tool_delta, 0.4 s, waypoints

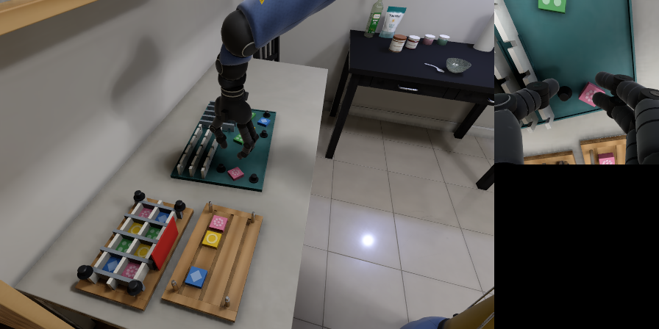R -27 540 629, 1 100 -1, 87 -1 -49, 46, tips 0 -35 177, 15 34 178, -15 34 178. Base. Camera 623, 2 70 71, 100 -3 0

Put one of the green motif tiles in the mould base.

R620459515501499509501t500501500i500500500m500500500 B500500500
